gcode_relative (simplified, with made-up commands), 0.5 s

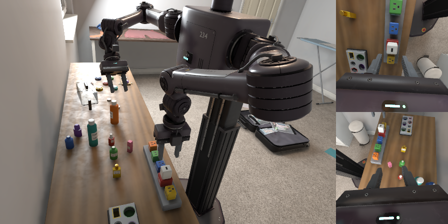R 347 -199 1070, 4 68 -73, 100 0 5, 48. L 299 146 972, 0 0 -100, -97 23 -1, 48. Base. Camera 635 584 1480, -49 -70 -52, -85 52 11

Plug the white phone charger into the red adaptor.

T2 G91 G1 X0.0 Y-0.2 Z20.0
